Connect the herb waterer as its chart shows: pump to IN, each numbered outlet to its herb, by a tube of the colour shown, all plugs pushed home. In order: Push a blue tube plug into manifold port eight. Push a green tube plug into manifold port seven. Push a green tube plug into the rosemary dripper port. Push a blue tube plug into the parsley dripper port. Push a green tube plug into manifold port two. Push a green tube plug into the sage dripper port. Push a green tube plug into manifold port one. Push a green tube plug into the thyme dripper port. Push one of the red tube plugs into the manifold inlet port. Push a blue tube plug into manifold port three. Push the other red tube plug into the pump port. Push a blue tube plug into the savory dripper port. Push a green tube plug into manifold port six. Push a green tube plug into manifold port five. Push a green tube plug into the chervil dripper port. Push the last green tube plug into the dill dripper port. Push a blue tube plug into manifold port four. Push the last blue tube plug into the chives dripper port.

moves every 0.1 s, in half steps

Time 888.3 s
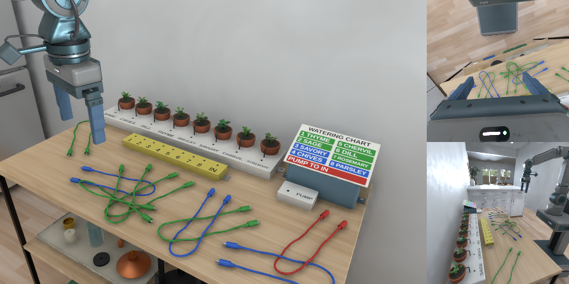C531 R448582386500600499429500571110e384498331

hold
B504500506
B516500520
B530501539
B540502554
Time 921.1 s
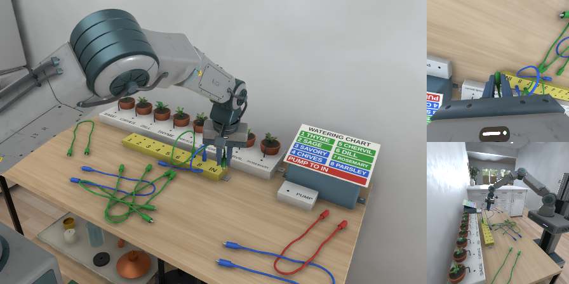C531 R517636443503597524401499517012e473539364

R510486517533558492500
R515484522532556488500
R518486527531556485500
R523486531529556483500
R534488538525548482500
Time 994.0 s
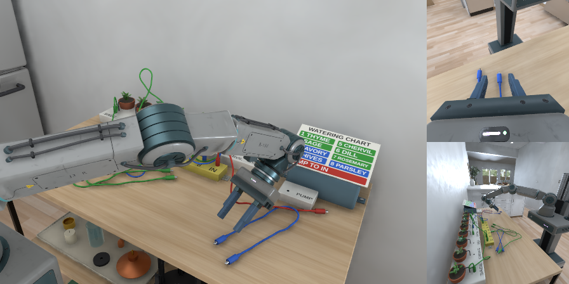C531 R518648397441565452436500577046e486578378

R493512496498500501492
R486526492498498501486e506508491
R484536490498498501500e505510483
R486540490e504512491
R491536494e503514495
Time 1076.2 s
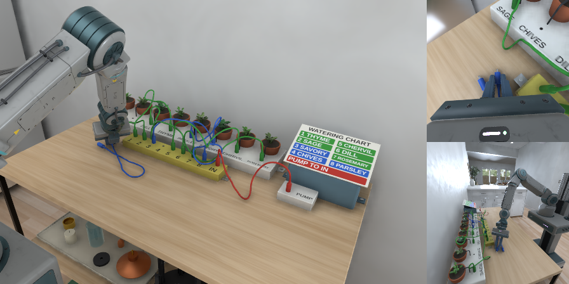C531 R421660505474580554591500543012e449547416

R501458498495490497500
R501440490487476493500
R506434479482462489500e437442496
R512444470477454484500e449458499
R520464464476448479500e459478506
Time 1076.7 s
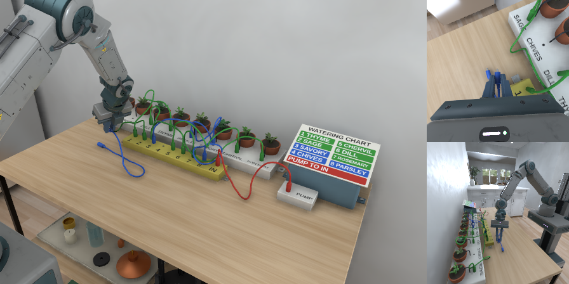C531 R423645500470589533573499568012e436534415

R522482462477444476500e468490510
R525490461480442474500
R526490463483444471500
R528490466485444469500
R531490467488444468500
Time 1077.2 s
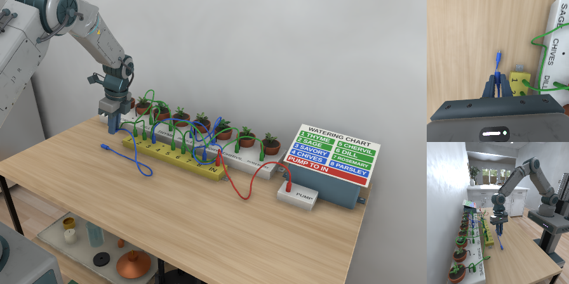C531 R430641491484599505528499596012e428532417

R535490470492446467500
R534490472496446466500
R536490474499446465500
R539488479503446466500
R539488483505448464500
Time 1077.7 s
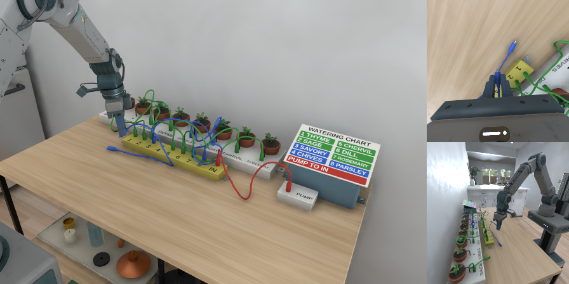C531 R441638484515599504477499597012e420525414

R543488486510448463500
R546488489513448464500
R550486492519450466500
R549486496523454469500
R537490501519464476500
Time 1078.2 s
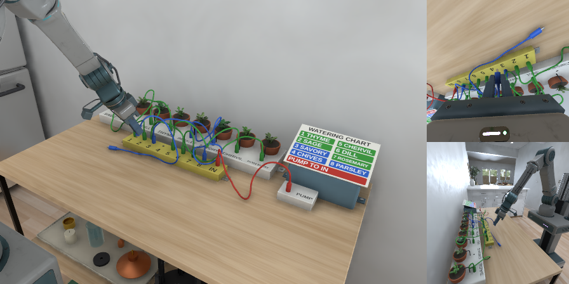C531 R453635482537588531435500576012e411518409

R524496502512476485500e459498506
R520500501511484488500e450506516
R518502501511484490500e421518533
R516500500509484490500e402532545
R523502508514480487500
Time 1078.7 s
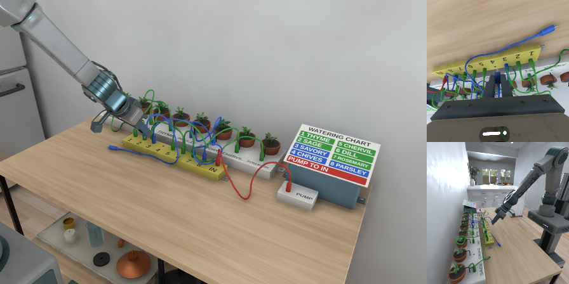C531 R458635482538580547423499564012e394521415

R539510518523472483500
R548518531528472480500
R544532536523482483500
R533540533515494489500
R522540528510498494500
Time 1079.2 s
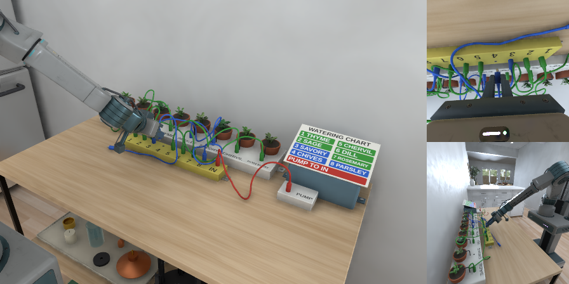C531 R468642490538565566413500550012e381545433

R513530520505500497500
R508516510
hold
hold
hold
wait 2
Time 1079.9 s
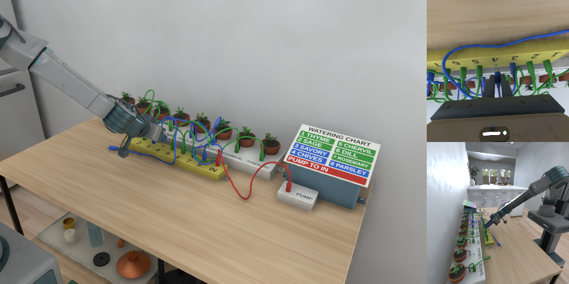C531 R469645492538564567413500550012e382550436

Re516484494
Re546460483
R502498501e564448475
R502498501500500500500e567450472
R500498500e567456472
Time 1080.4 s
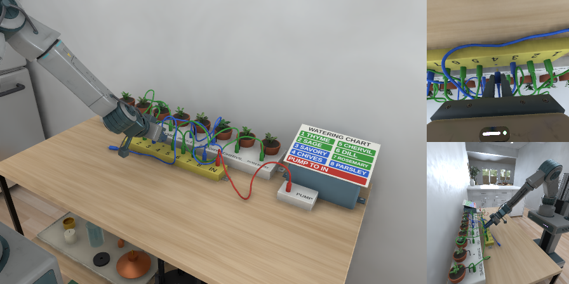C531 R469646492539563567413500550012e394541432

Re565462472
Re563468471
Re563474471
R500498500e561478471
Re550484476
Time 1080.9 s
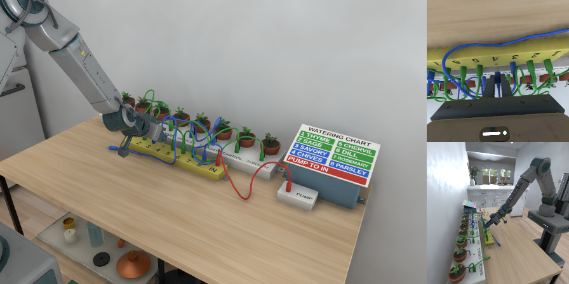C531 R469645492539563567413500550012e410533424

hold
R500500500
hold
hold
hold
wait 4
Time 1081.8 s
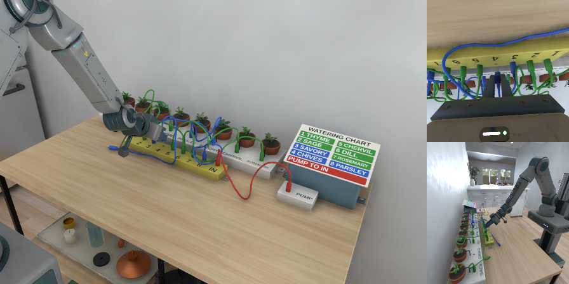C531 R469645492538564567413500550012e413532423

R502506499502500499500
R504512499505500497500
R502516501
R500518500
R501520498
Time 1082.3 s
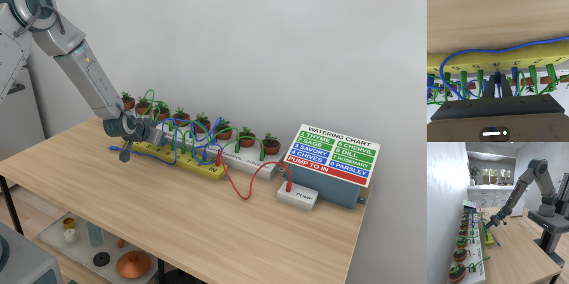C531 R470649492539561568413500550012e414535425

R499520498
R499526498
R499530496
hold
hold
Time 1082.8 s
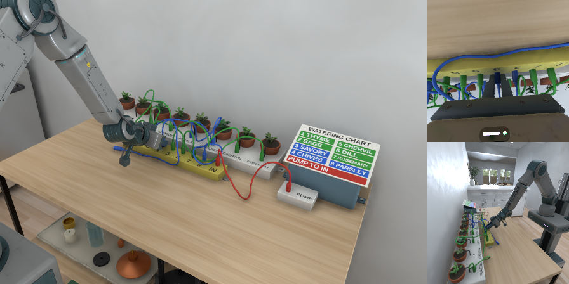C531 R470651492540559570413500550012e414538427

R499508498
R500500500
R500496500
hold
hold
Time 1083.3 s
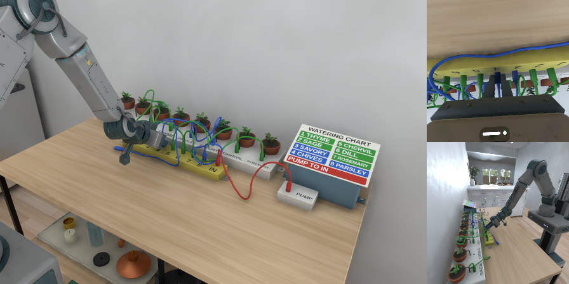C531 R470651492539562568413500550012e414536426

R500496500500500500511
hold
hold
hold
R499500498
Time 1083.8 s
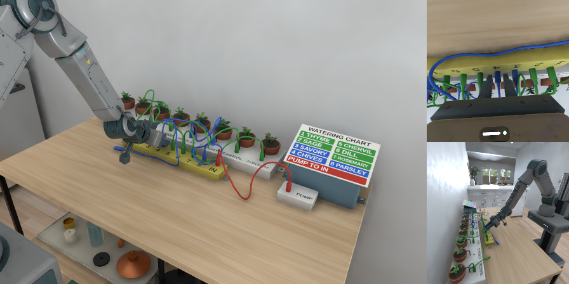C531 R470650492539562568413500550023e414536426

R491488485
R483472469
R471456451498504501500
R465450443493510504505
R463460451480522513500
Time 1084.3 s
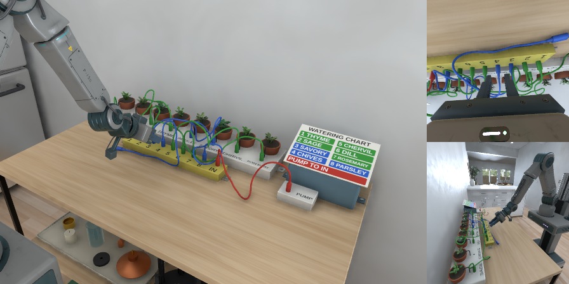C531 R463641481541566563416500555028e409526418

R466478464469536525504
R466490479464544534500
R466496487464546536504
R467500493467546539500
R466500495470546542500
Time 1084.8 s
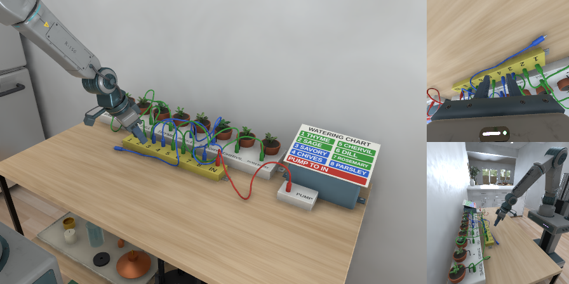C531 R454639477533592523445499584036e395522415

R468502496476546543500
R469504498481548542505
R468504504484548543500
R467506506488548546500
R469508508492548547500
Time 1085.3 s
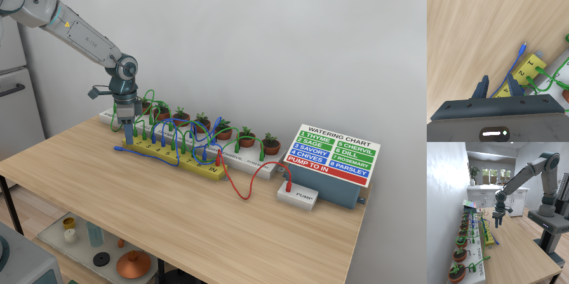C531 R446640477497600500488499599041e401527421

R470508511496548547503
R471510515503550544500
R472510520507550543500
R476512523512550542500
R479514524514552541500
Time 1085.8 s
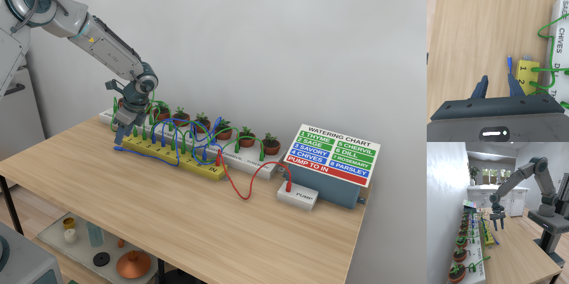C531 R438643482461591516535499594044e415532422

R481516526517552539500
R482518530521552537500
R486520531524552533500
R489518528525550529500
R494516523522540520500
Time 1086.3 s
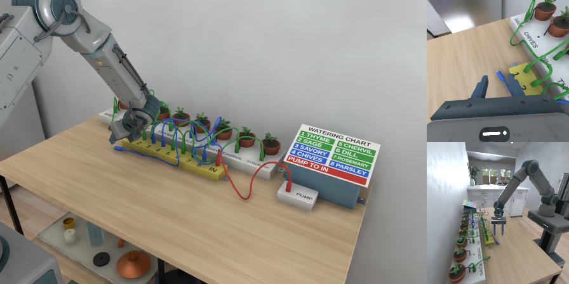C531 R434647490452569553574500567044e428534419

R496512514515528512500
R498506506509516506500
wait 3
R500500500
hold
hold
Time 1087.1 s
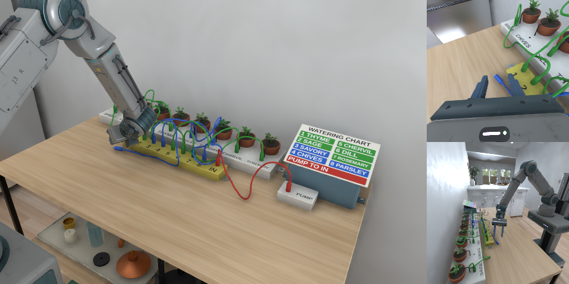C531 R433648491455564562580500559044e432535418

R491516510500488500490
R485530519500478500486
R487538517500480500500
R494534509500488500500e504536524
R497532503e501528519
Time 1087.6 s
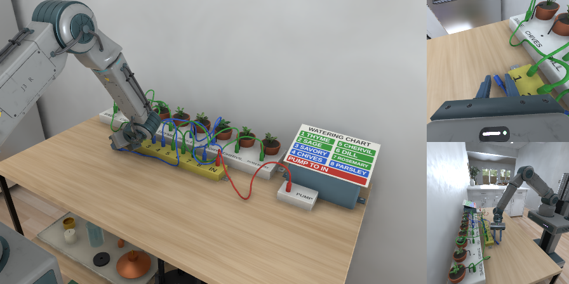C531 R431656494447564555572500570030e433543424

R498528501
R500516500
R500506500500500500470
R499502498
R497500497
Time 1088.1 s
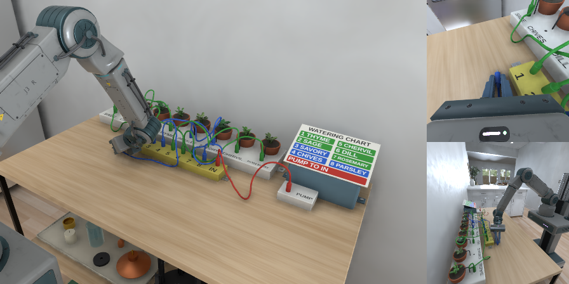C531 R431659494447564555572500570012e434546426

R497500497
hold
hold
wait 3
R500480500499496498500
R499456498497490495500
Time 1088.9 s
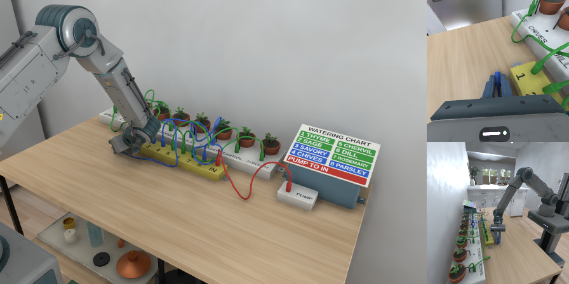C531 R430658494446565554571500571012e433545425

R493438494491476487500
R490434491484462481500
R486448490482452475500
R487468488483446469500
R487482488486444467500
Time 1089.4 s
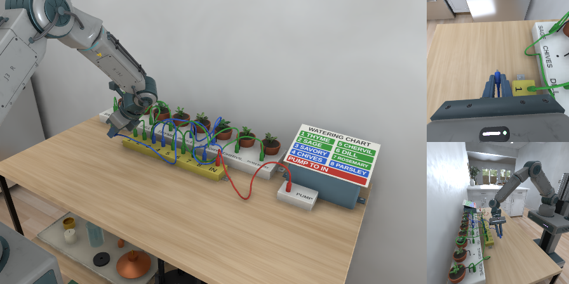C531 R428644492446580525541499591012e421537424

R488488491488444466500
R489490493493444463500
R493490496496444462500
R494488498499444463500e438494507
R495488503503446464500
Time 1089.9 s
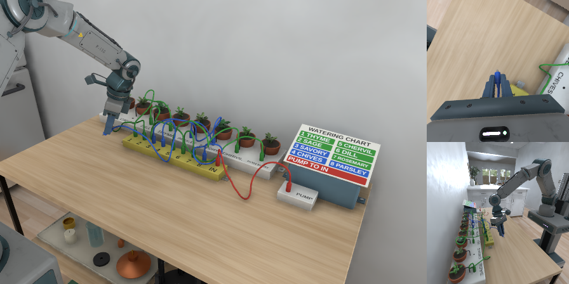C531 R425640490471596497488499599012e406536427

R494488507510446463500
R497486512514446462500
R498484516518448463500
R496484522520450464500
R499484529526450465500
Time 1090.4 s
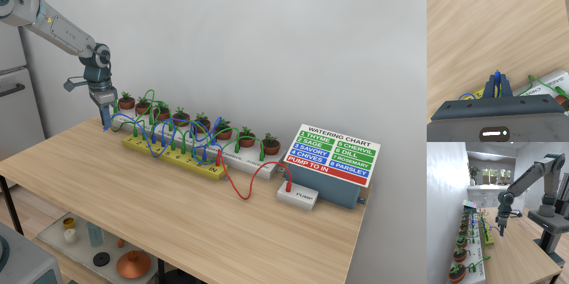C531 R424637494506600505442499581012e393529423

R499484535529450466500
R500482539533452469500
R500482548536454472500
R505482561540456475500
R511486575539460479500
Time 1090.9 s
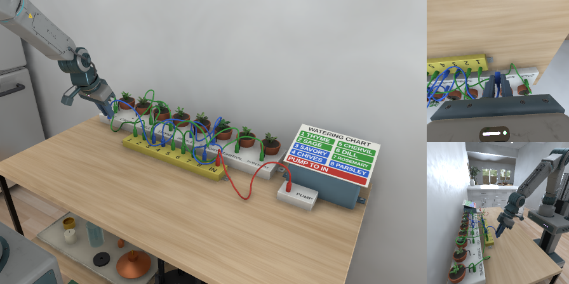C531 R425632506522588542411500547012e390524418

R519494584528474487500
R527504586518488494500
R530512584509494498500
R531518578506498500500
R526530565504500499500
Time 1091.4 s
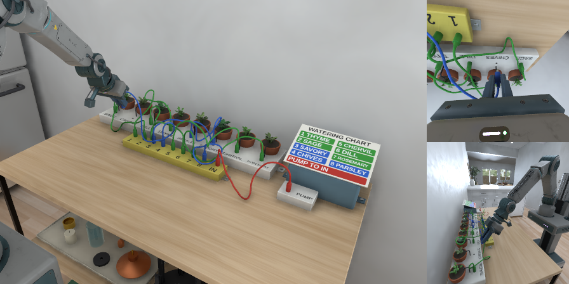C531 R431634529521579558406500534012e399534427

R521542553
R515544539
R510540523
R506522510
hold
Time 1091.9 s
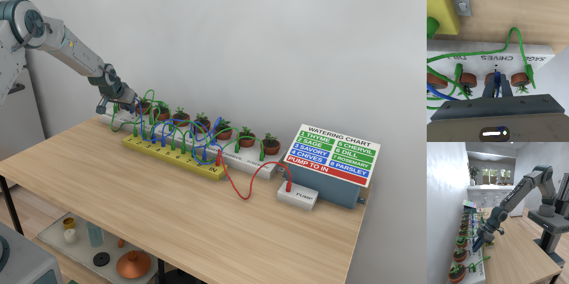C531 R435644538521578559406500534012e402546435

R500500500
hold
hold
hold
R502508499
R502516499501502498500
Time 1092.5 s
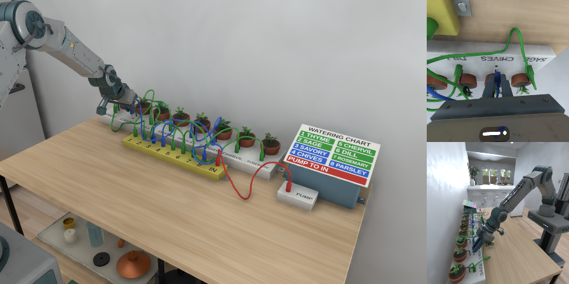C531 R435645538521578559406500534012e402547435

R502518501
R500516500
R502518499
R499524498499498502500
R499528498
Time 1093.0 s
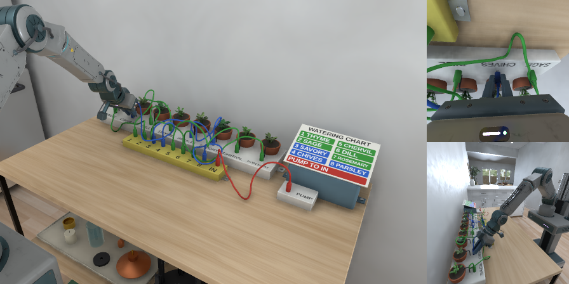C531 R435648538522577560406500534012e402549436

R497530495
R497530495
R499520496
R499510498
R500500500
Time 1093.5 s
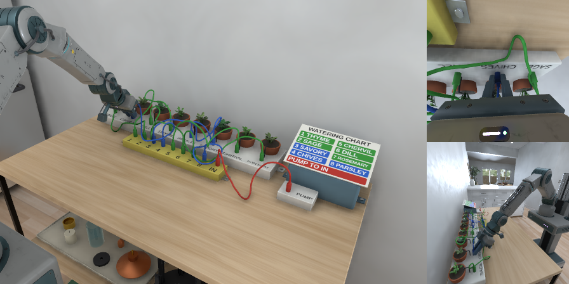C531 R435649538522577560406500534012e402550437

R500498500
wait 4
R498496499
hold
hold
R500498500
hold
hold
hold
R500500500
hold
hold
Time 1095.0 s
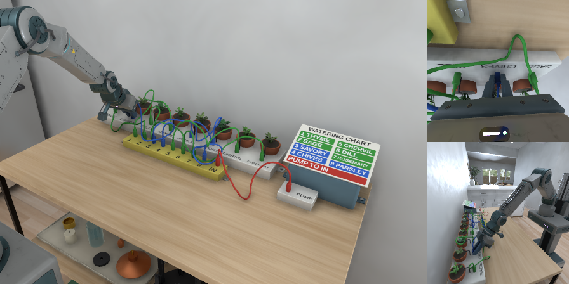C531 R435649538521578559406500534012e402550437

hold
R500500500500500500510
hold
hold
hold
R499496496
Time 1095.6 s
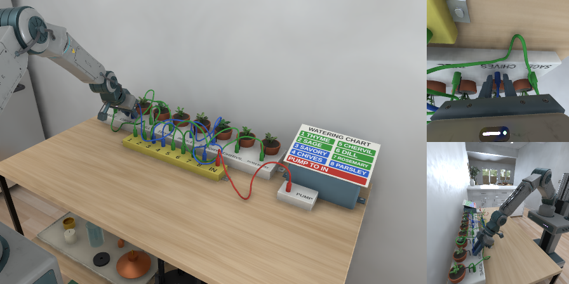C531 R435649538521578559406500534022e402550437

R493480486
R489462472
R483446456
R480438441
R474444427
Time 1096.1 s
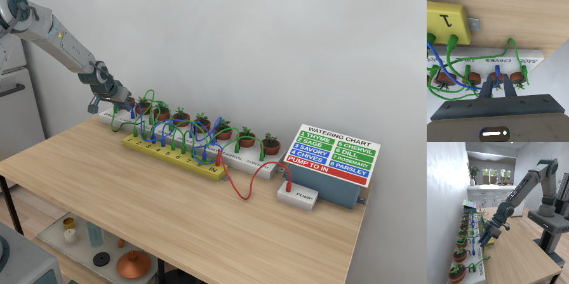C531 R431637527522578559406500534022e399537429

R470458416500500500503
R477472405500502500500
R491482400502504499512
R512490400505506497500
R532494403507508498510
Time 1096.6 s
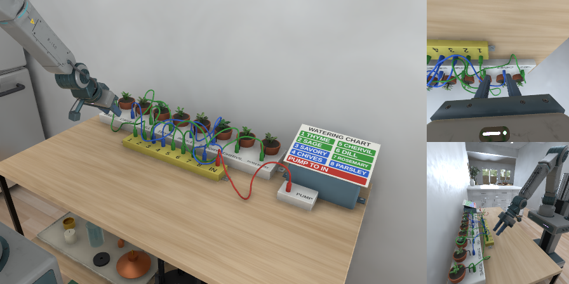C531 R429630501525575561407500537044e394520413

R547496407509508496500
R559496410509510496511
R560496412509512496500
R560496412510510494510
R558496414510510494500
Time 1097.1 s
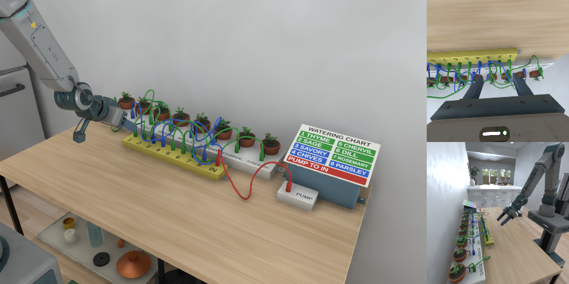C531 R444629477533568565411500546065e401512402

R556496422508510494504
R543498439505508495500
R530500458505506497500
R516500479
hold
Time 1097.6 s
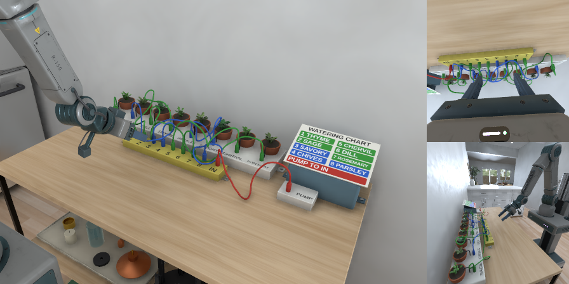C531 R453628465539564567414500550069e406510398

R501500498
hold
R500500500
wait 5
R502502501
hold
hold
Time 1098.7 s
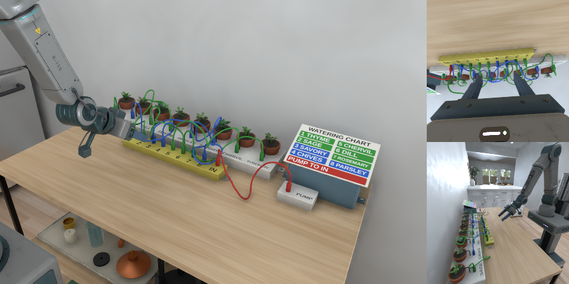C531 R453629465539564566414500550069e406511398

hold
hold
hold
hold
hold
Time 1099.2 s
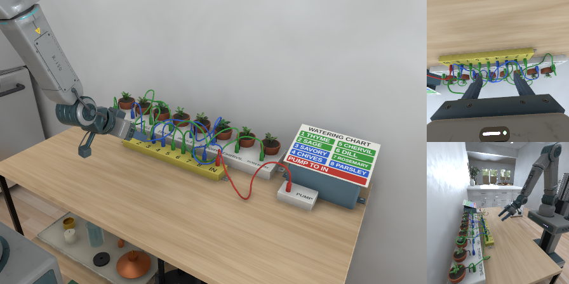C531 R453629465539564566414500550069e406511398

hold
hold
hold
hold
hold
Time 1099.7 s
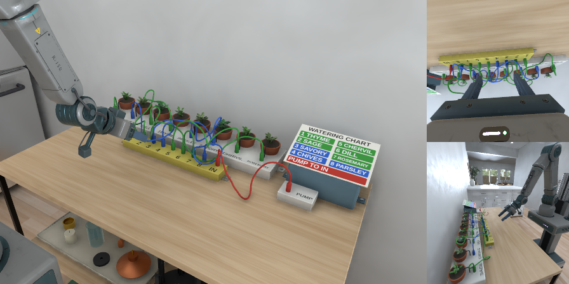C531 R453629465539564566414500550069e406511398

done
